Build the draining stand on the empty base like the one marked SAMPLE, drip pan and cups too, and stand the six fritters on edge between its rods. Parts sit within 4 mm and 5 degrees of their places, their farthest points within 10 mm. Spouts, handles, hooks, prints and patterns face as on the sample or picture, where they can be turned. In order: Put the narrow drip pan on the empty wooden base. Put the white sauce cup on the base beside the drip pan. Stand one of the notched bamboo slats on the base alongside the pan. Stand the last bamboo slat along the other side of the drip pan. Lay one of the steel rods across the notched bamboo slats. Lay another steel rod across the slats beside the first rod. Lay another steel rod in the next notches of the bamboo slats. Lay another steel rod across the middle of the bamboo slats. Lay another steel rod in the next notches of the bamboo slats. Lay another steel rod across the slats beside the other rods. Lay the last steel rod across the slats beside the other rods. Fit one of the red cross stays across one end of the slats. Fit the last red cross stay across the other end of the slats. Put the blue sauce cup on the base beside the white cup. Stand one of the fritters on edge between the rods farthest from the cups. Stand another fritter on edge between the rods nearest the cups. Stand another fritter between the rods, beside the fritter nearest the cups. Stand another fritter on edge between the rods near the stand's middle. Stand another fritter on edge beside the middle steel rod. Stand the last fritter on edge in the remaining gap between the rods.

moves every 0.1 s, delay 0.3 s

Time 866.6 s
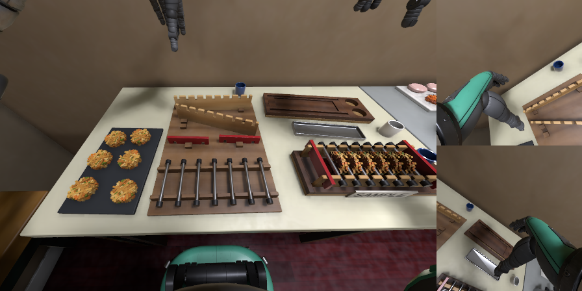C552 R575514338500600499497501600096t515488623i521606624m504606625r487607622l472604602e619514259 L476529359500600501503501400096t515512623i521394624m504394625r487393622l472396602e417523289

hold
R500496499 L500495499e502502500
R500487498501500500500e498498505 L500486498501500500500e509503501
R500477497e496492507 L501476497e515498500
R500472497e494487507 L501471497e518493498
R500472498e493482505 L500473499e518490497
R500477501e494482504 L499478501e517490497
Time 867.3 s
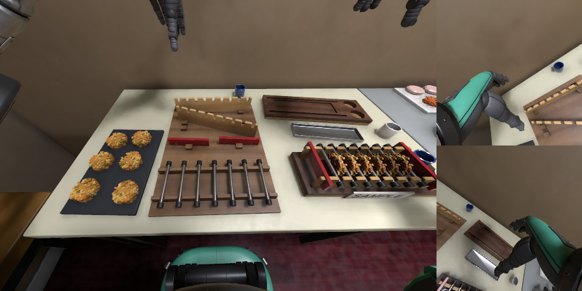C551 R575514339500600500497500600096t515488623i521606624m504606625r487607622l472604602e618517262 L476528360500600502503502400096t515512623i521394624m504394625r487393622l472396602e420527291

R500484503e496485502 L500486502e515493496
R500494503499500500500e497494503 L500495503499500500500e514502498
R500500502 L500501502e510506500
L500504501e505507502
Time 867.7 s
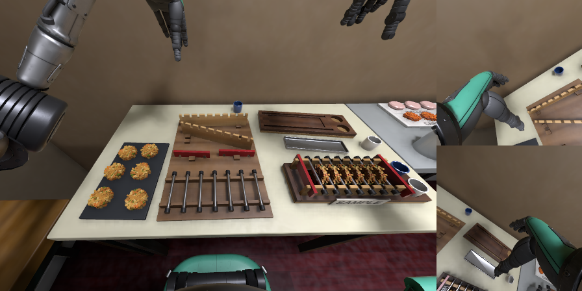C548 R575516345500600500497500600096t515488623i521606624m504606625r487607622l472604602e616522269 L476531366501600501503501400096t515512623i521394624m504394625r487393622l472396602e426535295

hold
hold
hold
hold
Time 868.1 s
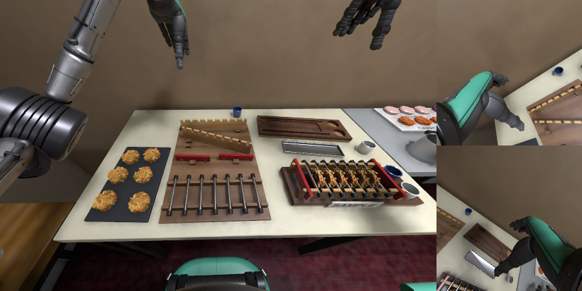C548 R575518346500600499497501600096t515488623i521606624m504606625r487607622l472604602e615524270 L476533367501600500503500400096t515512623i521394624m504394625r487393622l472396602e429539296

Ri501500500r500495501
Rm501500500r500472499l501485506
Ri502500500m502500500r501440477l505454502
Rr502441452l507437478
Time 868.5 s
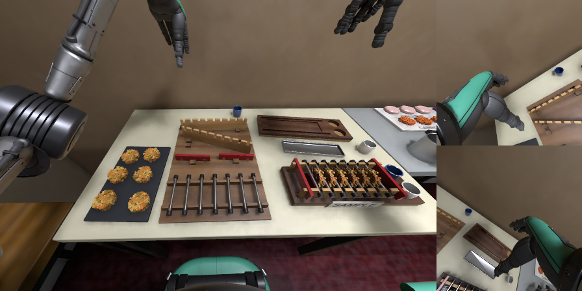C548 R575517346500600499497501600096t515488623i521606624m504606625r487607622l472604602e615524270 L476533367501600500503500400096t515512623i521394624m504394625r487393622l472396602e429538296

Rr505466447l506452454
Rr503492467l504481457
Rr500499492
Rr500500498l501500495
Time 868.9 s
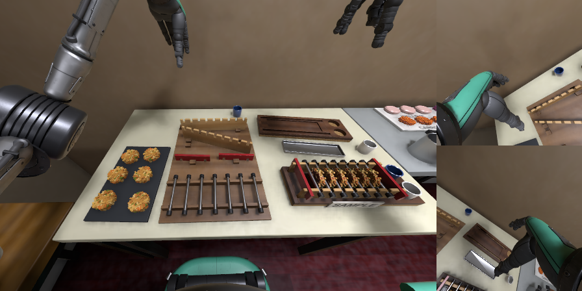C548 R575518346500600499497501600096t515488623i523605624m506606625r490542588l476547595e615524270 L476533367501600500503500400096t515512623i521394624m504394625r487393622l472396602e429538296

R500504500t500504501i501493501m500496500r499500498l501500498 L497500497500501500500
R502513499500501500500t500510501i501487501m500490500 L489502490500502500500
R505526497t500511501i500486501m500488500l500501498 L478504480500503500500
R508539496500502500500t500511500i500495500m500488500 L468506470500505500500e459513484
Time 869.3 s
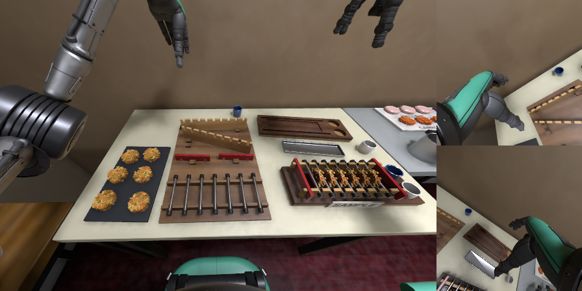C548 R575518346500600499497501600096t515488623i523605624m506606625r490540569l479538562e615524270 L476533366501600500503500400096t515512623i521394624m504394625r487393622l472396602e429538296

R510549495500502500500t500505500i500497500m500495500 L461508464500507500500e444506475
R511553495500503500500i500499500m500499500 L457509461500508500500e437499467
R511554495500503500500t500509501i500494500m500496500r500500498l500500499 L457510460499507500500e443501463
R511554495500503500500t500502500i500501500m500499500r500500499l501500500 L457509460499507500500e452506461
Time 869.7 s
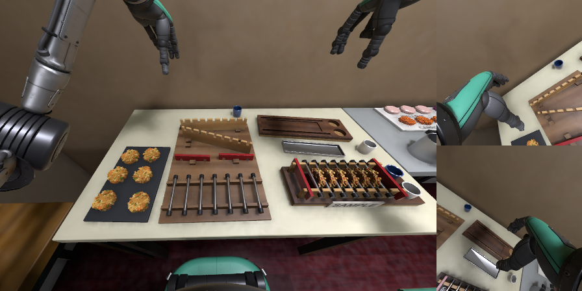C548 R577530345500600499499501600077t515501624i524592626m506593625r490540566l479539560e619528265 L466535358500600501498501400096t515512623i521394624m504394625r487393622l472396602e420543292

R511554495500503500500t500507500i500498500m500496500l500500499 L458509461499508500500e458509458
R511555495t500497500i500502500m501500500r500500501l500500501 L457509460499508500500
R511554495500502500500t500497500 L457509460499507500500
R512554496501503500500 L456509460499507500500
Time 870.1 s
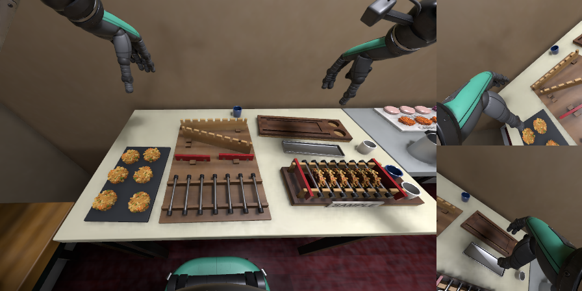C548 R582552343500600499503501600069t515506625i524589626m506590625r490540565l479539559e625533254 L450539343500600502488502401096t515512623i521394624m504394625r487393622l472396602e397544279

R510549496501503500500m500501500 L460509464499507500500
R508537496500502500500 L470506473499505500500
R505525498 L479504481499504500500
R505520499500501500500 L483503485499503500500
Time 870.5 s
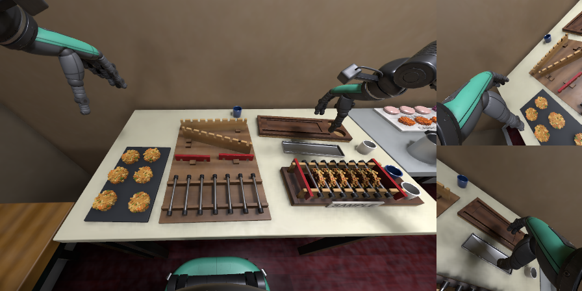C548 R587574341500600500507500600072t515504625i524590626m507590625r490540566l478539560e628534244 L433543327500600501478501403096t515512623i521394624m504394625r487393622l472396602e381546258

R504520499500501500500 L485504486499503500500
R504519498 L483504483499503500500e497431437
R503519498500501500500 L476505476500505500500e509423427
R503519499 L465504469501504499500
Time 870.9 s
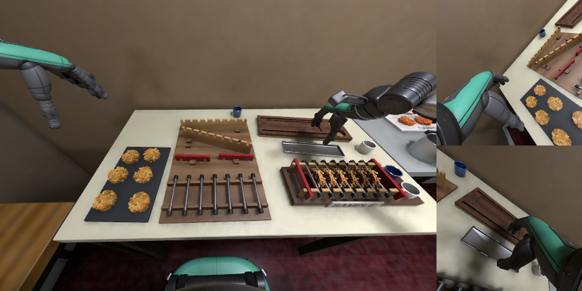C548 R589584340500600500508500600072t515503625i524590626m507590625r490540566l478539560e628535241 L424545319500600501472501404096t515512623i521394624m504394625r487393622l472396602e374539238

R502514499 L460506465501505499500
R500507500 L458508464500506499500
L464508469500505499500
L474506476500504500500
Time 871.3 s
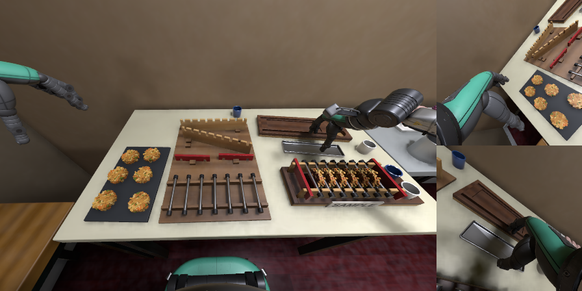C548 R590592340500600499509501600072t515503625i524590626m507590625r490540566l478539560e628535241 L414547310499600501466500406096t515512623i521394624m504394625r487393622l472396602e376514212

L486503486
hold
L499500500499501500500
hold
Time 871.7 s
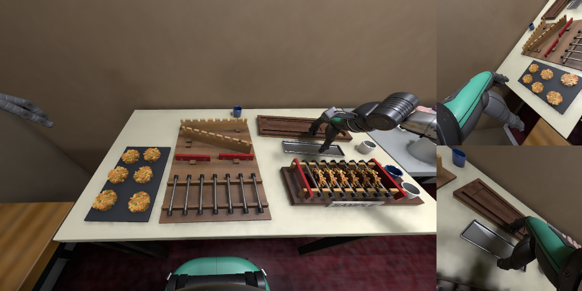C548 R590593340500600500509500600072t515503625i524590626m507590625r490540566l478539560e628536241 L401550298500600502460502408096t515512623i521394624m504394625r487393622l472396602e382512194

hold
R500508498502501499500
R501517497503502499500
R501521497
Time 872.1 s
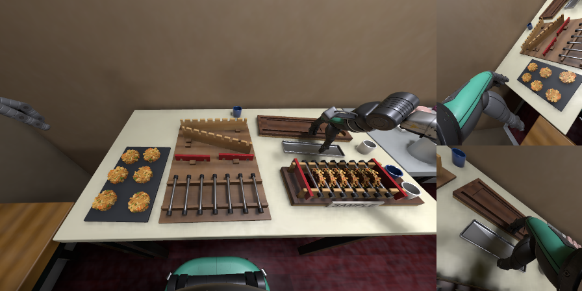C548 R590593340500600500509500600072t515503625i524590626m507590625r490540566l478539560e628536241 L400550298500600501459501409096t515512623i521394624m504394625r487393622l472396602e383512193

R501518499501501500500
R500511500
hold
hold
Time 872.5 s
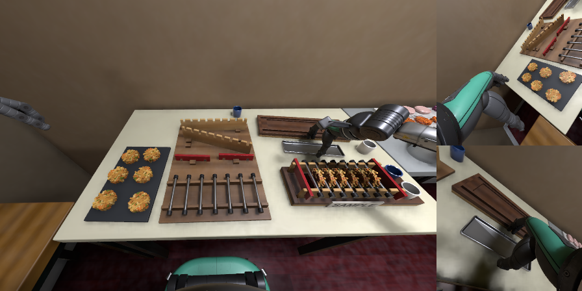C548 R590600339501600502511498599072t515503625i524590626m507590625r490540566l478539560e628536240 L400550298500600501459501409096t515512623i521394624m504394625r487393622l472396602e382512194

hold
R500501500
R500502500
R500504500
R500500500
hold
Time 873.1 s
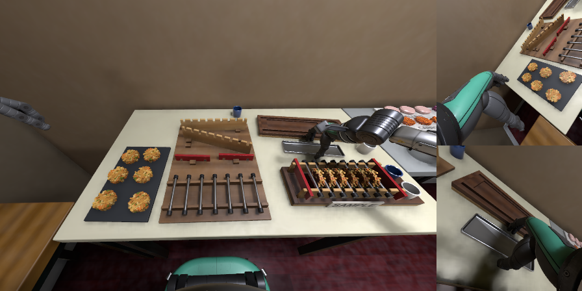C548 R590601339501600503511497599072t515503625i524590626m506590625r490540566l478539560e628537240 L400550298500600501459501409096t515512623i521394624m504394625r487393622l472396602e382512194

hold
hold
hold
hold
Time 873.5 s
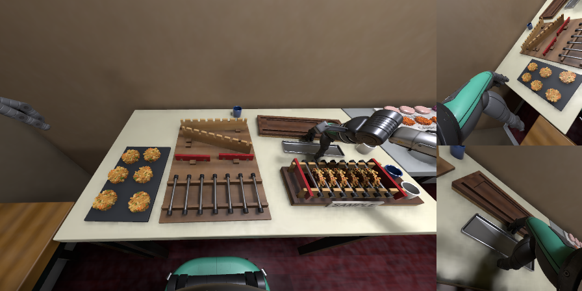C548 R590601339501600503511497599072t515503625i524590626m506590625r490540566l478539560e628537240 L400550298500600501459501409096t515512623i521394624m504394625r487393622l472396602e383512194

R501500500t500503500i500497500m500495500
Rt500504500i500496500
R500499500i500496500m500495500
Rt500504500i500496500
Ri500499500m500498500r500500499l501500499
Rt500499500m500499500r500501500l501500500
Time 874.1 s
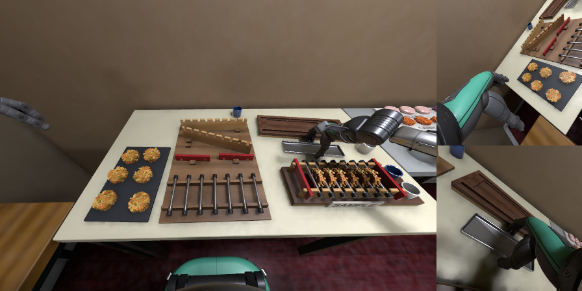C548 R590601339501600503511497599066t515506625i524587626m506586625r490540566l478539560e628537240 L400550298500600501459501409096t515512623i521394624m504394625r487393622l472396602e382512194

Rt500501500i500499500m500499500
Rt500506500i500496500m500497500r500500499l500500499
Rt500500499i500500499m500500499r500499500l500499500
Rt500500499i500501500m500501500l500499500
Rt500498500i500501500r500500501l500500501
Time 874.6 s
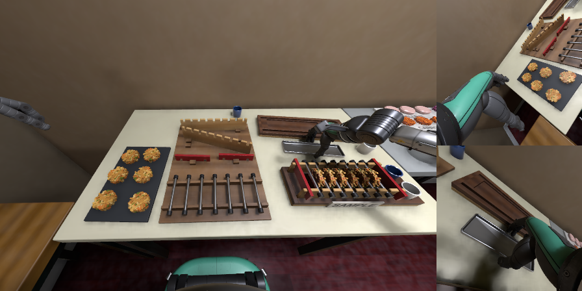C548 R590601339501600503511497599060t515510625i524584626m506583625r490540566l479539560e628537240 L400550298500600501459501409096t515512623i521394624m504394625r487393622l472396602e382512194

Rt500502500i500498500m500499500
Rt500506500i500491500m500495500
Ri500495500
Rt500505500i500501500m500495500
Rt500501500i500499500m499500500
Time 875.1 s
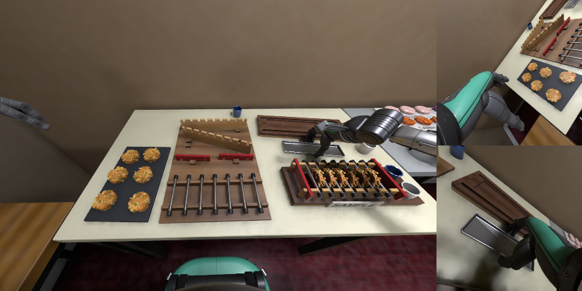C548 R590601339501600503511497599058t515511624i524583625m506583625r490540567l479539560e628537240 L400550298500600501459501409096t515512623i521394624m504394625r487393622l472396602e382512194

Rt500506500i500496500m500498500r500500499l500500499
Rt500508500m500497500r500500497l501500497
hold
Ri499496499m500496499r500500497
Rt500508499i499495499r500500497l500500498
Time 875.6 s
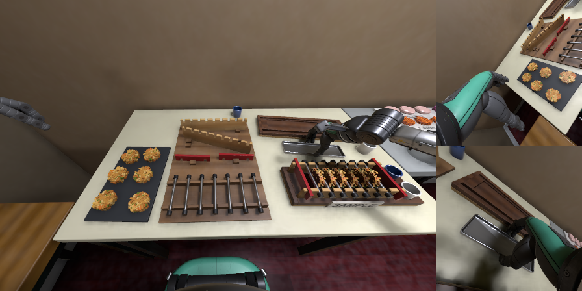C548 R590601339501600503511497599052t515513624i524580625m506580625r490540565l478539559e628537240 L400550298500600501459501409096t515512623i521394624m504394625r487393622l472396602e383512194

Rm500495499l500500498
Rr500501498l500501498
R501498500
R501489500
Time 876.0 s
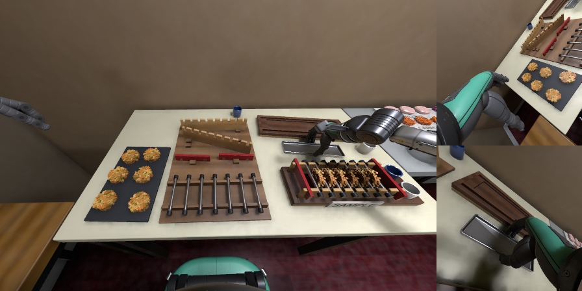C548 R590601339501600503511497599048t515515624i523577625m506579625r490540562l479539556e628537240 L400550298500600501459501409096t515512623i521394624m504394625r487393622l472396602e383512194

R499479504t501506499i500497500r500501499l500500499
R495473515t500506499i500496500m500496499r500501498l500500499
R491476528500499500500t500506499i500495500m500496499l500501498
R489485536t500497501i500502501m500501501r500499506l500499505
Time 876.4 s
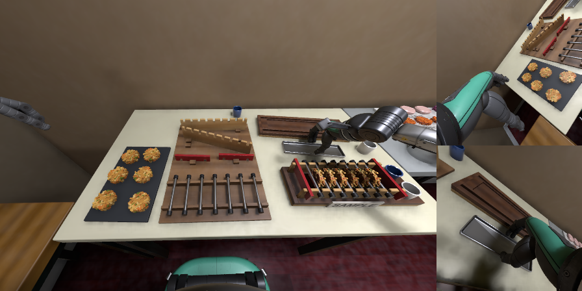C548 R590598339501600502512498599040t515521624i523575625m506576625r490541561l479540555e628536240 L400550298500600501459501409096t515512623i521394624m504394625r487393622l472396602e382512193

R492495525i501502501m500501502r500499504l500499503
R497499510m500501501
R501499500501500500500r500500502l500500502
hold
